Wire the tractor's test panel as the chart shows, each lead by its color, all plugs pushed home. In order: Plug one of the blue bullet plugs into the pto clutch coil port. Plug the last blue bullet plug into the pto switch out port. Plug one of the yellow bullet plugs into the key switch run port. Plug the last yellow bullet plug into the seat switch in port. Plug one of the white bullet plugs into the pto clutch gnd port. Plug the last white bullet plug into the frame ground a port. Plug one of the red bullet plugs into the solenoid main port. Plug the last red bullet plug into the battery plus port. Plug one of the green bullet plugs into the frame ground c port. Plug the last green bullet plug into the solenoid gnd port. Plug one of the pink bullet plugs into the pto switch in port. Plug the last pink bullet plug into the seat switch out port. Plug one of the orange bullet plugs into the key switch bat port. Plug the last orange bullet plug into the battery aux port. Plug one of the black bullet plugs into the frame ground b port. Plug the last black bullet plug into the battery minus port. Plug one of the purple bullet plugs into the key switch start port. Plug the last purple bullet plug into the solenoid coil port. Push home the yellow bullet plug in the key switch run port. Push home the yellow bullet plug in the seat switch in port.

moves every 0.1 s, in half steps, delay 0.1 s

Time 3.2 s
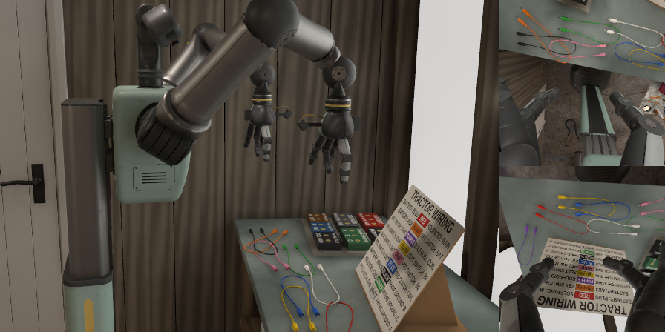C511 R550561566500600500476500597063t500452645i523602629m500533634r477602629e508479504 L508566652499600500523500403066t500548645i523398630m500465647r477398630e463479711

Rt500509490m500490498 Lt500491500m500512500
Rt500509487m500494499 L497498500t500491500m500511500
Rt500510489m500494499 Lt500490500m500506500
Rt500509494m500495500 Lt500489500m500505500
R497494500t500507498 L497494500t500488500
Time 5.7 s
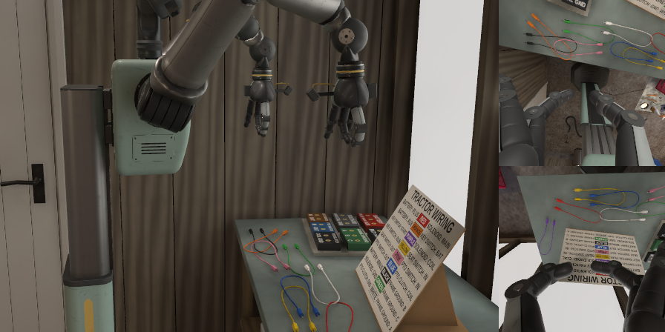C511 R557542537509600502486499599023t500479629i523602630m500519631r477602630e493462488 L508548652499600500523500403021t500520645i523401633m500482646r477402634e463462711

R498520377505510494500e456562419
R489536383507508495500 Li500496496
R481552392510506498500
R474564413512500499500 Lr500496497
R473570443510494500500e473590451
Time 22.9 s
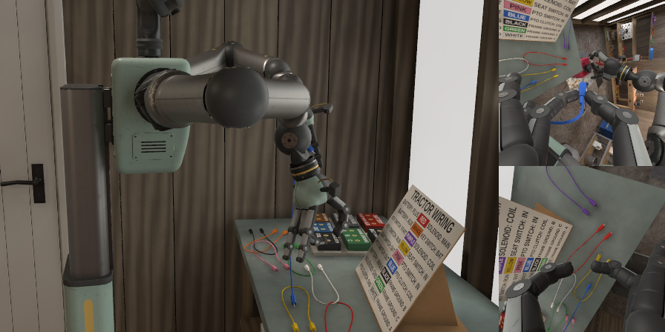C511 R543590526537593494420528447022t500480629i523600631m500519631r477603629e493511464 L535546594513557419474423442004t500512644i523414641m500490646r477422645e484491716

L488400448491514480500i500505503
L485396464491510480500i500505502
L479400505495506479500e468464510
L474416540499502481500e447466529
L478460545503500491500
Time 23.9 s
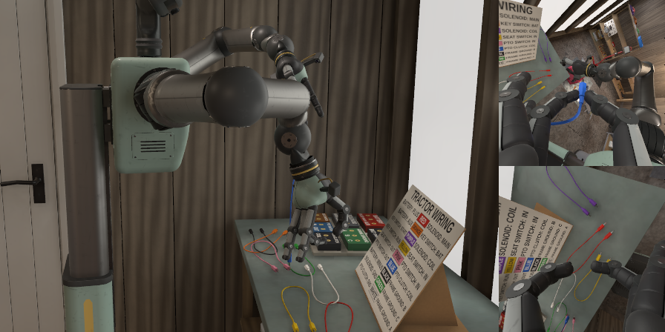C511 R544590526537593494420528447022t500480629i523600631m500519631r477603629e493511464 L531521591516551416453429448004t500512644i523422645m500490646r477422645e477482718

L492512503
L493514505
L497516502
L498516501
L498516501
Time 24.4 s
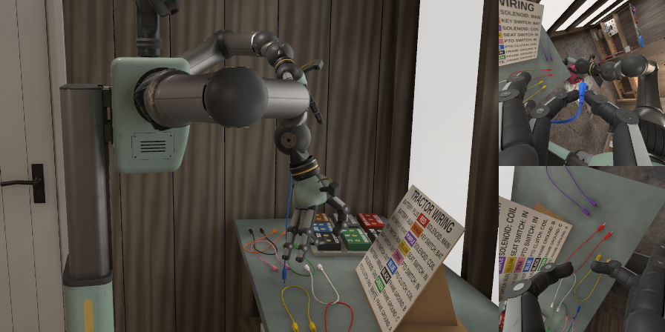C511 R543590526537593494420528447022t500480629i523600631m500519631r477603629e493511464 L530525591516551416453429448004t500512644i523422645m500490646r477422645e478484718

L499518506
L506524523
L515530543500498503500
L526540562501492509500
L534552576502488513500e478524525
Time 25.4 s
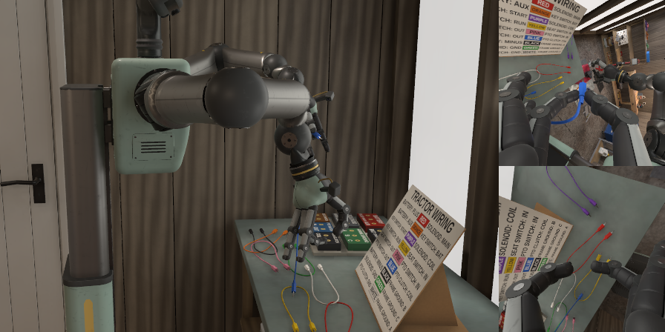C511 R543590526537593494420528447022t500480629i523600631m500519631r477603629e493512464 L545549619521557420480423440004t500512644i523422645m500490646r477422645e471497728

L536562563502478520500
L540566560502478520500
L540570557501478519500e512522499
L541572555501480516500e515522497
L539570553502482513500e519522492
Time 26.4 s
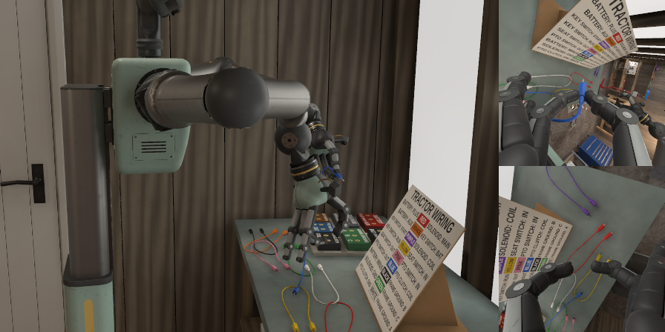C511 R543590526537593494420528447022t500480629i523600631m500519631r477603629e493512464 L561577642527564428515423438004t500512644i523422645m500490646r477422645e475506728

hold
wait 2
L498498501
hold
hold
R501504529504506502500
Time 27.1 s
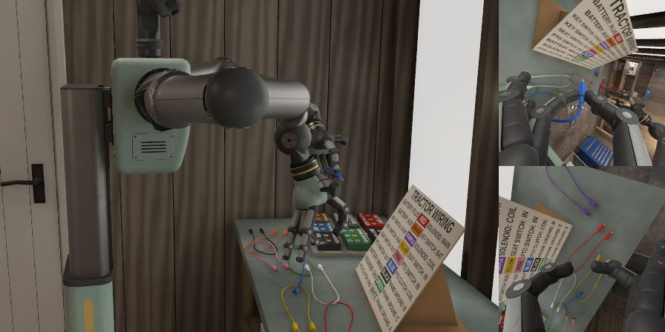C511 R543590527536593494420528448022t500480629i523600631m500519631r477603629e493512464 L561577642527564428515423438004t500512644i523422645m500490646r477422645e475506728

R505510560506512505500
R510514591508518511500
R512518611510526515500
R505520616513532518500e604450615 L498498504
R497518612514534520500
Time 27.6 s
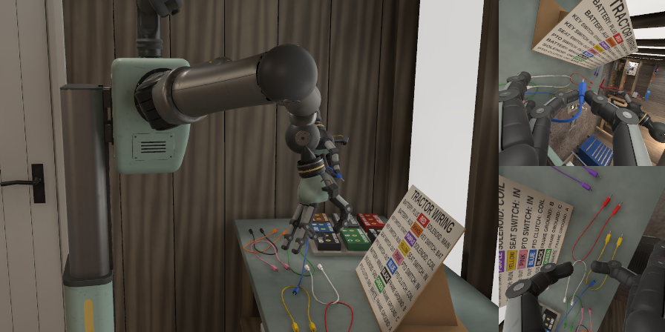C511 R546595553523597496407521470022t500480629i523600631m500519631r477603629e519500486 L562577642527564428515423438004t500512644i523422645m500490646r477422645e475506728

R484516604514536520500
R468518601512538521500
R453520594512538521500e546510583 Lt500474486m500539472
R446528587509538520500e539516573
R449550574508536521500e534536566
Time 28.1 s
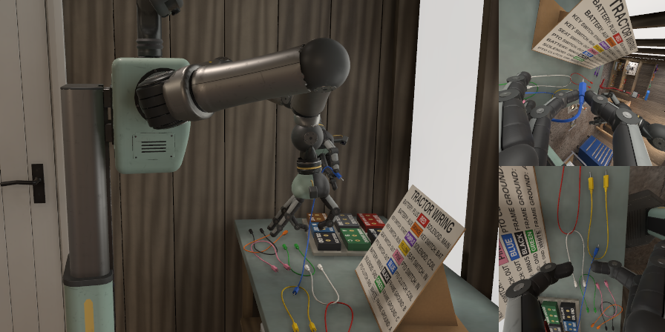C511 R537601577505600500400505503022t500480629i523600631m500519631r477603629e534500510 L561577642527564428515423438004t500512644i523422645m500490646r477422645e475506728

R457574557505534521500
R473598531504532519500
R488608511503528515500
R496590498501516509500
R498562497502506503500
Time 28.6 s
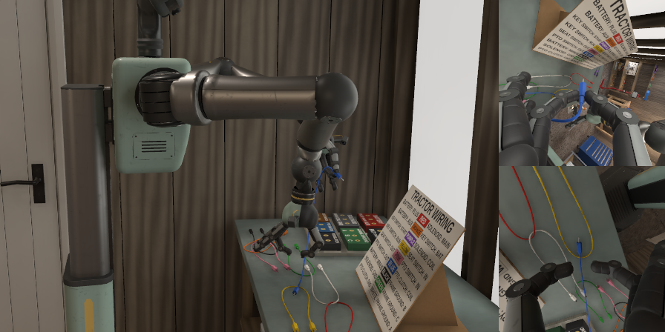C511 R530625586490599503405489529022t500480629i523600631m500519631r477603629e539518520 L561577642527564428515423438004t500512644i523422645m500490646r477422645e475506728

R498530497
hold
R499498498500500500500
hold
hold
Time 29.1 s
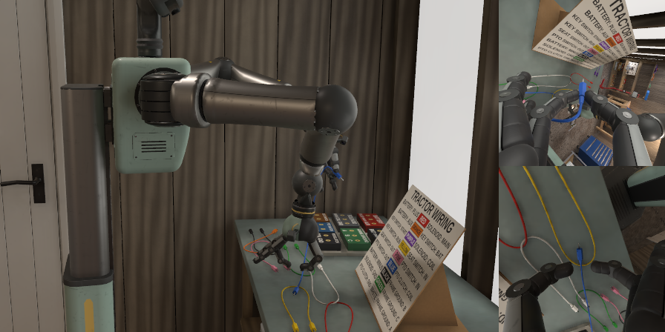C511 R530629586489599504405489529022t500480629i523600631m500519631r477603629e539521520 L561577642527564428515423438004t500512644i523422645m500490646r477422645e475506728

hold
hold
R497498500 L496498498
hold
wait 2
R500512503
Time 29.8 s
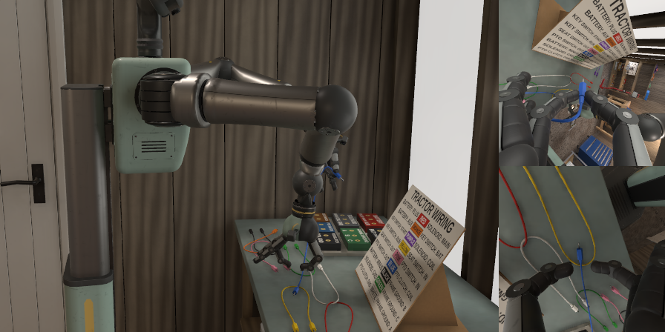C511 R530629586489599504405489529022t500480629i523600631m500519631r477603629e539521520 L561577642527564428515423438004t500512644i523422645m500490646r477422645e475506728

R499528508
R499544513
R500554514
R499560513
R499556508500502497500 L498498497
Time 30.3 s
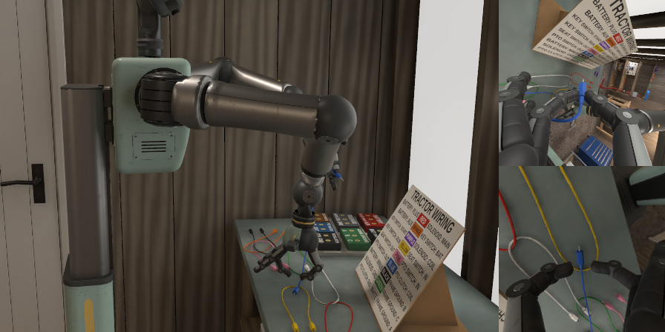C511 R531640589489599503405488529022t500480629i523600631m500519631r477603629e539529525 L561577642527564428515423438004t500512644i523422645m500490646r477422645e475506728

R498544501
R497528500
R499514498
hold
Rt500499501
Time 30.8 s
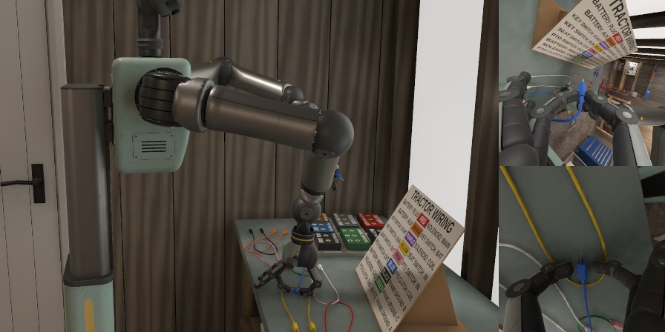C511 R531648590490599504405490530021t500480628i523600631m500519631r477603629e539534527 L561577642527564428515423438004t500512644i523422645m500490646r477422645e475506728

hold
hold
Rt500500502i500502498m500498500
Rt500503501m500494499
hold
Rt500504501m500495500
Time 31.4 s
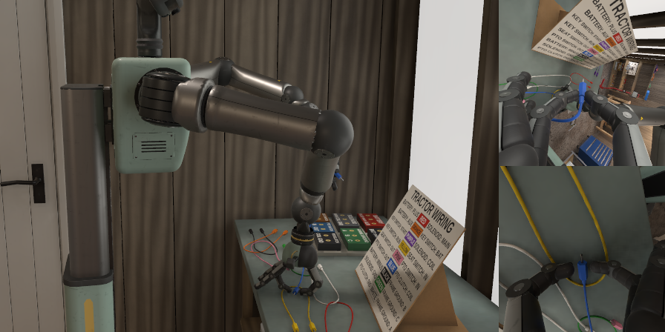C511 R531648590491600504405490530017t500481628i523600632m500516631r477603629e539534527 L561577642527564428515423438004t500512644i523422645m500490646r477422645e475506728

Ri500503497m500495500
Rt500503501m500496500
Rt500503501
Rt500504501m500499500
Rt500501500i500503497m500497499r500499501
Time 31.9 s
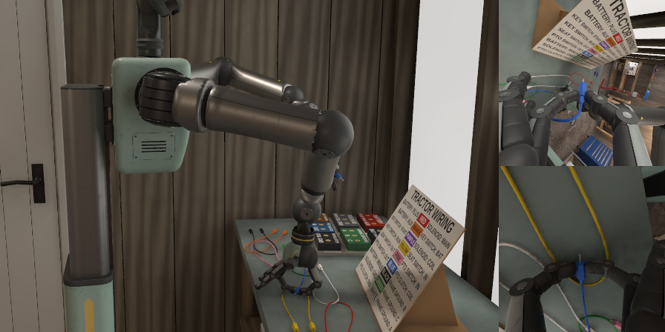C511 R531648590491600504405490530009t500485629i523599632m500511631r477603629e539534527 L561577642527564428515423438004t500512644i523422645m500490646r477422645e475506728

Rt500502499i500501499m500494497r500495504
R494500499i500499501r500494505 L498500501500500503500
R494480499i500498501m500494497r500494505 L499510513500492510500
R494454499501498502500i500499501r500494505 L499522527499482520500
R499430498508490501500t500503499i500498501m500495498r500494505 L500532539498472533500
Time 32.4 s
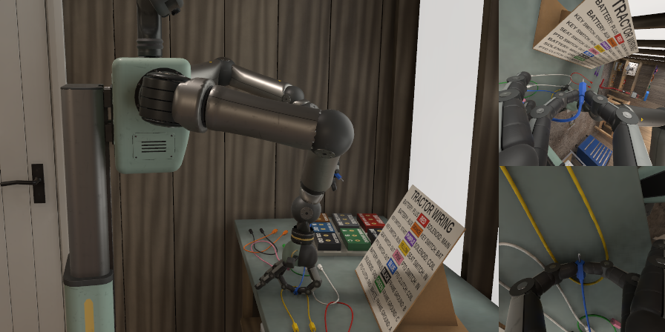C511 R531645590490599504405489530006t500485628i523596635m500509630r477597634e539531525 L561579644526565429522424439004t500512644i523422645m500490646r477422645e475507728

R500418500516482501500t500504498i500495504m500494497r500494504 L502536545500462542500
R502422506520474501500m500493497e492452450 L501534543500456546500
R505432514523468498500t500505498i500494504m500492496r500497502e490460458 L501532540500454546500t500473484m500538474
R508442526529466497500i500497502r500494503e487474458 L503532539499450544500
R511452534531464495500i500498501r500493504e492484467 L502530538501450543500
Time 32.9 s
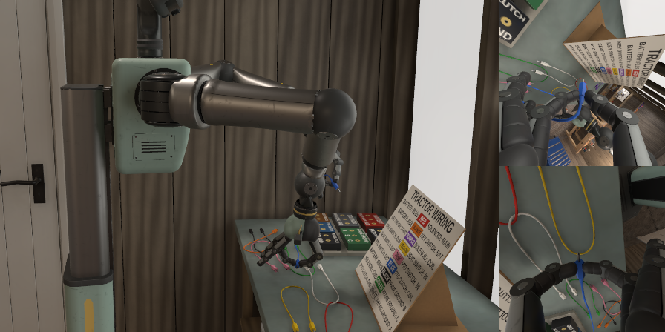C511 R532626592488598518401487506005t500485629i523590639m500508630r477590639e537520513 L562589656524575438570443457004t500512644i523422645m500490646r477422645e476509728

R513462540530464494500i500496502 L502530538501448543500
R514468544530464491500m500493496r500494503 L502528535501448540500
R513476547531466488500t500504498i500495503m500494497 L501530536503446539500
R515480550532466487500i500495503r500496502 L502528538502444538500
R517482552531468485500i500496502 L500530539502444535500
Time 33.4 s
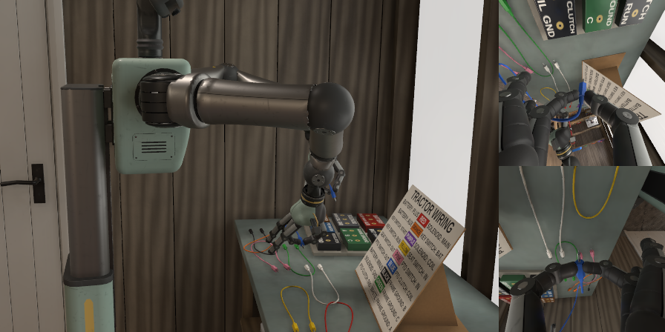C511 R536617605486590541404499470005t500485629i523585642m500508631r477581644e535520508 L563598667520584450597477500004t500512644i523422645m500490646r477422645e479512726

R519484555532470483500t500503498i500499500m500495497r500501500 L500534539504444534500
R518484558530472484500r500502499 L501536540505444531500e520512484
R520482560527474483500t500503499r500503498 L503544542503446529500e523512481
R514484549520482486500i500502499r500503498 L503560542504456524500e526528482
R510488535513490491500r500503498 L501574536503468515500e520540484
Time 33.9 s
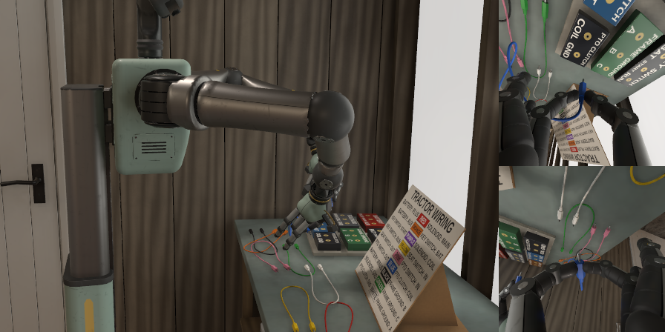C511 R542612621485579560417523449005t500485629i523583643m500508631r477582643e536523511 L564609679516591463587504549004t500512644i523422645m500490646r477422645e484517722

R503494518i500502499r500503499 L498570521501482509500
Rr500502499 L499552506
R496498498502500499500i500502499r500502499 L496526498
R498498497 L496508498
hold
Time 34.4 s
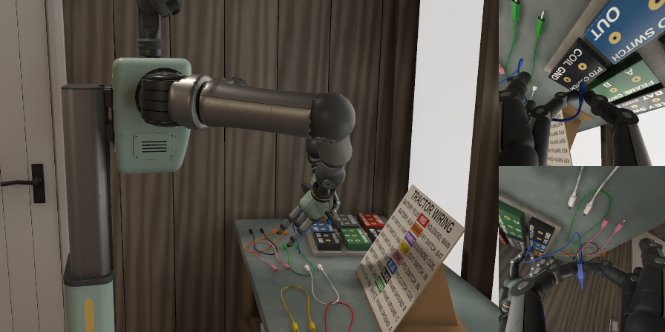C511 R542611624485576563420528447005t500486629i523585642m500508631r477585641e536524512 L565623683515593465581509559004t500512644i523422645m500490646r477422645e486523720

hold
L496502501502500499500
L493508500504500499500
Ri500501499r500501499 L489516498510500500500
L487518499511500502500
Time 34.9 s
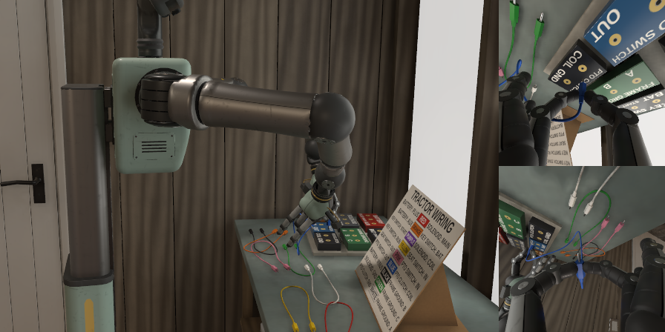C511 R543611624485576563420528447005t500486629i523586641m500508631r477586641e536524512 L564625683515594469581507559004t500512644i523422645m500490646r477422645e486524720

L490514500508498501500
L496510498
Rr500501500 L498510497
Ri500501500 L497508500
Rt500502499 L497508500
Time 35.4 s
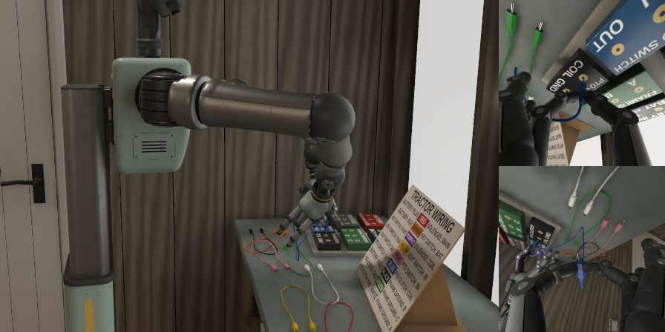C511 R543611624485576563420528447005t500486629i523587640m500508631r477587640e536524512 L563629683515595472580505560004t500512644i523422645m500490646r477422645e486525719

L497508500
hold
hold
hold
L497508500
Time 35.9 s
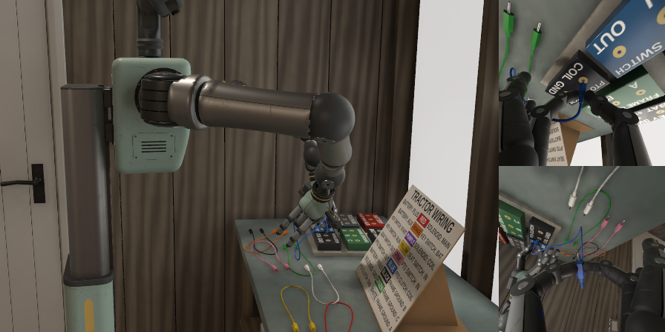C511 R542611624485576563420528447005t500485629i523588640m500508631r477588640e536524512 L563630683515595472580505560004t500511644i523422645m500490646r477422645e487526719

L497514500
L497518500500500500500
L497518500
L497520500
L496522501
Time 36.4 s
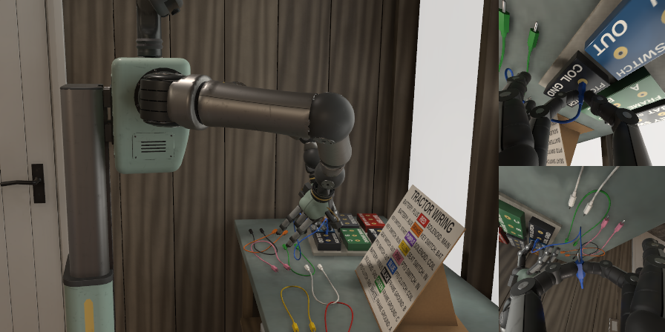C511 R542611624485576563420528447005t500485629i523588640m500508631r477588640e536524512 L563632683515595472580505560004t500511643i523422645m500489646r477422645e487527719

L496522501
L496520501
L497508500
L496500501
L497500500
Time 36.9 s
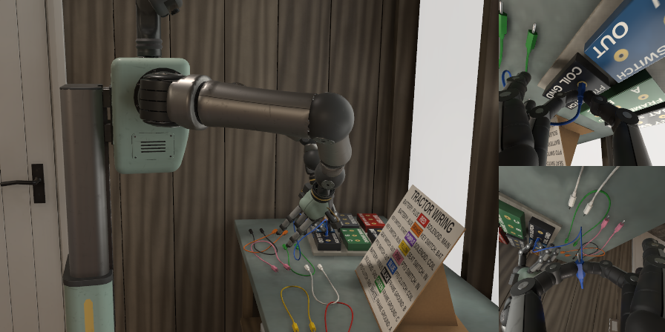C511 R542611624485576563420528447005t500485629i523588640m500508631r477588640e536524512 L563633683515595472580505560004t500510643i523422645m500489646r477422645e487527718

L497500500
hold
hold
Lt500477488i500498499m500535478r500498499
Lt500489495i500489495m500520490r500489495
Lt500504500i500483490m500501498r500484491
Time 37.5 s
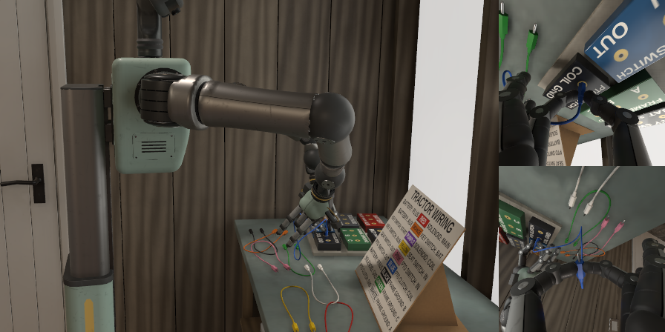C511 R542611624485576563420528447005t500485629i523588640m500508631r477588640e536524512 L563633683515595472580505560005t500511644i523419644m500489646r477419644e487527719

Lt500509502i500482489m500493501r500482489
Lt500510502i500487491m500492501r500487491
Lt500509501i500490492m500492501r500490492
Lt500504500m500497500
Lt500501500
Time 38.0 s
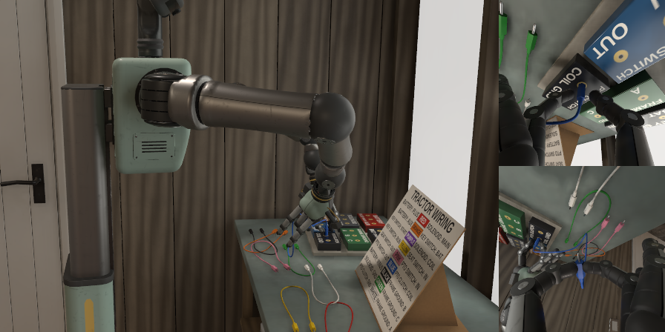C511 R543611624485576563420528447005t500485629i523588640m500508631r477588640e536524512 L563633683515595472580505560023t500521645i523399631m500480647r477400632e487527719

L494482502t500499500m500501500r500497497
L490454507
L485422510499504498500
L480398509498508497500r500496496e475440527
L474400498497522492500e471442528
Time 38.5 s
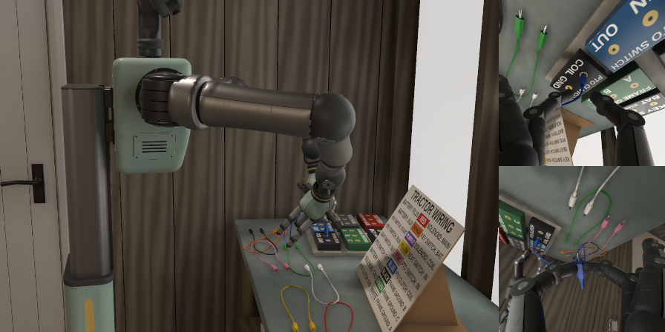C511 R543611624485576563420528447005t500485629i523588640m500508631r477588640e536524512 L560618685516594471582504557022t500520645i523399631m500481646r477400632e482519724

L470422477496540483500r500495495
L469450458495552479500r500494495
L472466449494556475500r500495495
L474478445494558470500r500497497
L472484446494558467500r500500499
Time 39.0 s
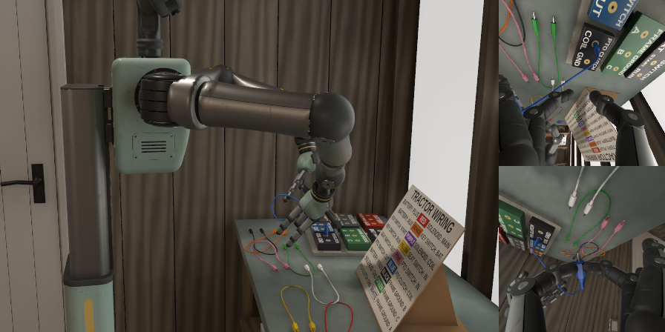C511 R543611624485576563420528447005t500485629i523588640m500508631r477588640e536524512 L553605675519589459598486515022t500520645i523399631m500481646r477397628e473513730

L473486448495558465500r500501501
L475486449495556465500
L475486449495556462500
L476488451497554461500
L475488449497552458500e487502506
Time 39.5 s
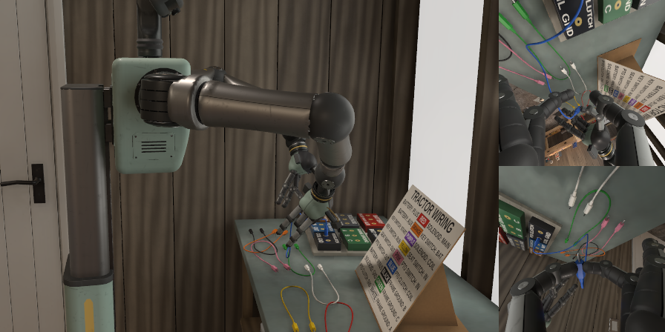C511 R542611624485576563420528447005t500485629i523588640m500508631r477588640e536524512 L546601660523580444582453466022t500520645i523399631m500481646r477397629e467514734

L473486448496550456500
L474486445498548455500
L472490442498546455500
L468496437498544455500
L464508430499540457500
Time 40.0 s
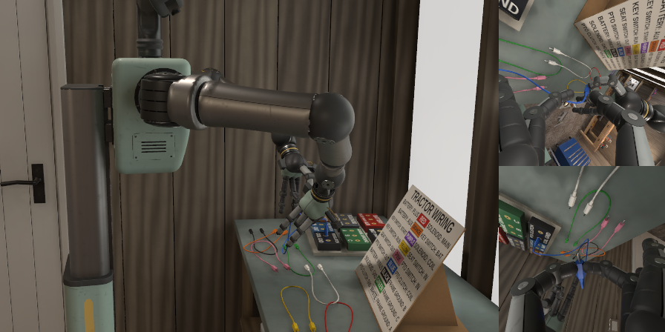C511 R542611624485576563420528447005t500485629i523588640m500508631r477588640e536524512 L539598645526568431534427441022t500520645i523399631m500481646r477397629e464517735

L466518434500528468500
L472524446500512486500
L482520467499502496500
L490510485
hold
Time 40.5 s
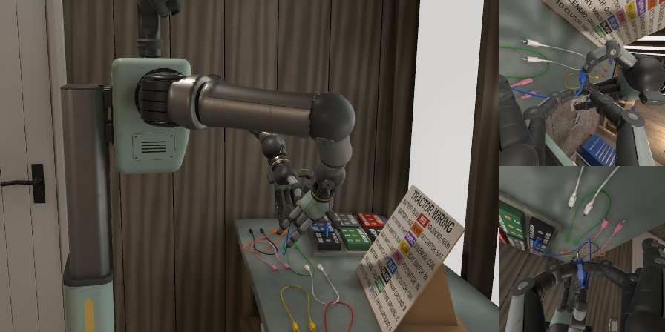C511 R543611624485576563420528447005t500485629i523588640m500508631r477588640e536524512 L534603633527564428515423438022t500520645i523399631m500481646r477397629e466521734

hold
hold
hold
L500500500
hold
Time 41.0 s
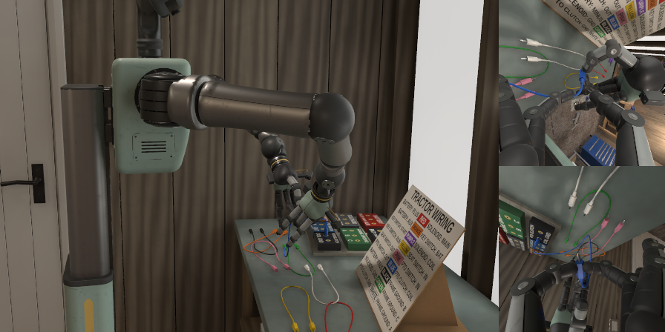C511 R542611624485576563420528447005t500485629i523588640m500508631r477588640e536524512 L534603633527564428515423438022t500520645i523399631m500481646r477397629e466521734

hold
hold
hold
hold
hold
L503504491500502500500
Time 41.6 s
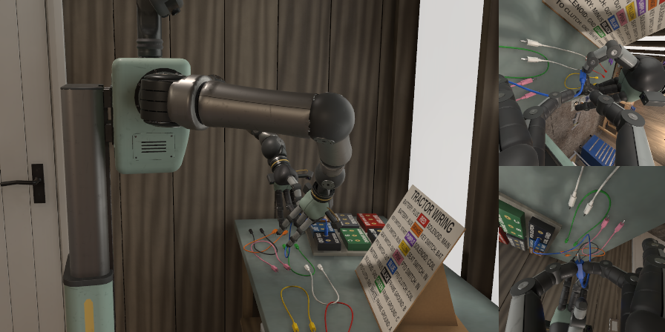C511 R542611624485576563420528447005t500485629i523588640m500508631r477588640e536524512 L534603634527564428515423438022t500520645i523399631m500481646r477397629e466521734

L509512484e529502485
L515520480500504497500
L520524476
L514520478
L510510486
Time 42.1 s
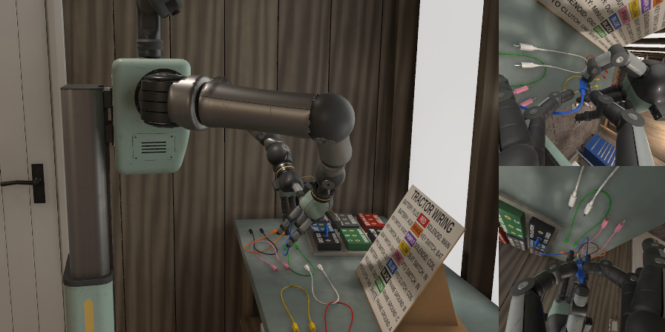C511 R543611624485576563420528447005t500485629i523588640m500508631r477588640e536524512 L538608628526564427513423437022t500520645i523399631m500481646r477397629e474524730

L503504493
L499500498
hold
hold
L498498501t500498500m500501500
L500498503t500495500m500505500
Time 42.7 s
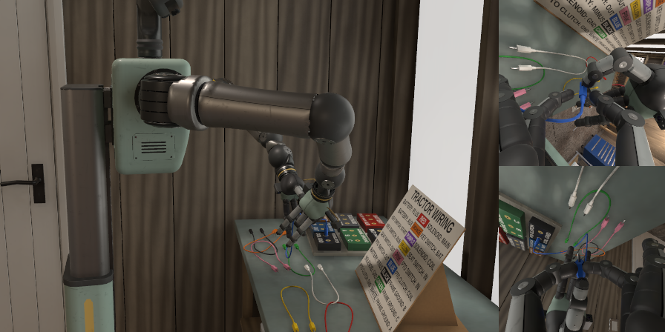C511 R542611624485576563420528447005t500485629i523588640m500508631r477588640e536524512 L538609628526564427513423437022t500520645i523399631m500481646r477397629e474524729

Lt500495500
Lt500495500m500505500
Lt500495500m500505500
Lt500500499m500505500
L497498500500502500500t500501500m500505500
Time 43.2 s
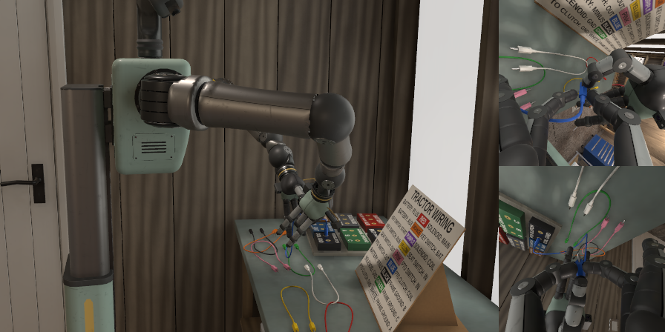C511 R542611624485576563420528447005t500485629i523588640m500508631r477588640e536524512 L539609628526564427513423437010t500515645i523399631m500488647r477397629e474524729

Lt500498499m500502499
Lt500487495i500501500m500516492r500503503
Lt500477489i500503502m500530481r500506505
Lt500471484i500506505m500538473r500506505
Li500505504r500506505
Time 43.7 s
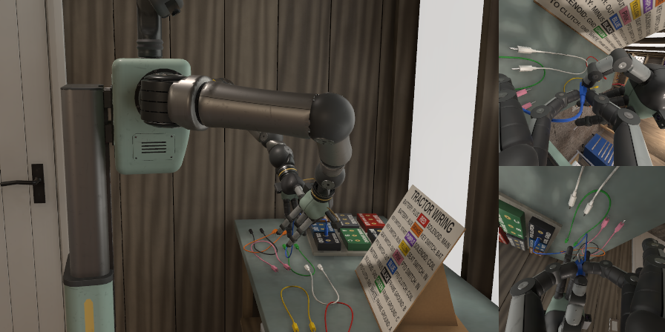C511 R542611624485576563420528447005t500485629i523588640m500508631r477588640e536524512 L539609628525564427513423437005t500513644i523405636m500490646r477402633e474524729

Li500504503r500506505
Li500504503r500506505
Lr500506505
hold
Rt500501499m500496497
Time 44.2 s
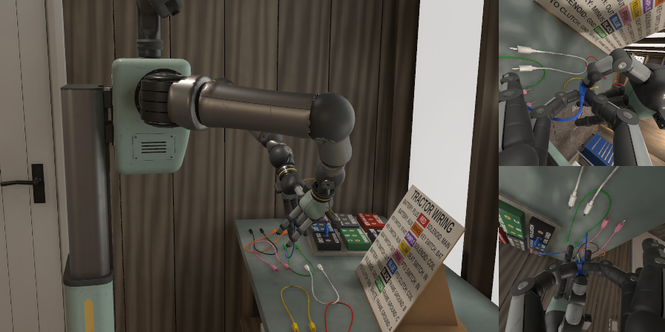C511 R542611624485576563420528447005t500485629i523588640m500508631r477588640e536524512 L539609628525564427513423437004t500512644i523410639m500490646r477410640e474524729

Rt500501500m500499499
Rt500499500m500501500
hold
Rt500499500m500501500
Rt500498500m500502500
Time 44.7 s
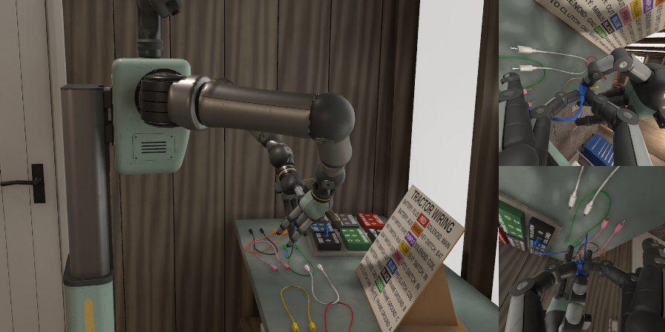C511 R543611624485576563420528447009t500484629i523588640m500510631r477588640e536524512 L539609628525564427513423437004t500512644i523410639m500490646r477412641e474524729

Rt500496500m500504500
Rt500493500i500505496m500509500r500506496
Rt500495500i500510493r500510493
Rt500498500i500512492r500511492
Ri500509493r500509493
Ri500505495r500506495
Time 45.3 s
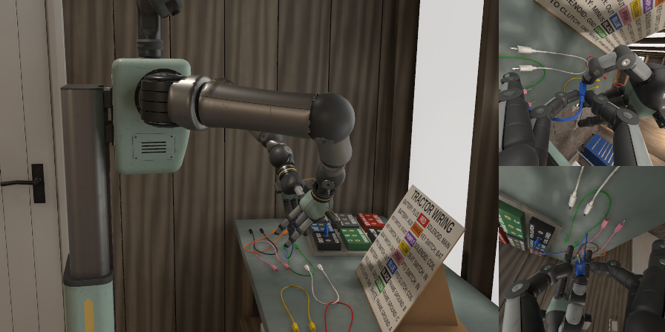C511 R543611624485576563420528447022t500479629i523599632m500518631r477598633e536524512 L539609628525564427513423437004t500512644i523410639m500490646r477412641e474524729

R500496493i500504497
R512490472i500502498r500502498
R525482448i500504496e490480468
R534470420r500501499
R538458400 L500496503500498500500
